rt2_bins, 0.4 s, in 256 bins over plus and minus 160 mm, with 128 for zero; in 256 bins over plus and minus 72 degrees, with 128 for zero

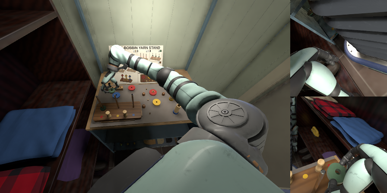R 499 -126 1004, -37 0 -93, 0 100 0, 20, tips 14 16 91, 14 61 92, 5 37 54. L 40 247 466, -25 13 -96, -85 44 28, 81, tips 13 10 103, 18 -89 104, 3 -90 105. Base. Head -36 48. Camera 88 -45 1435, 50 -39 -77, -58 -81 4

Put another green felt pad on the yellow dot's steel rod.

0 112 128 123 128 128 128 237 128 130 128 128 127 127 128 128 128 128 128 128 128 128 128 0 128 128 128 128 128 128 128 128 128 128 128 128 128 128
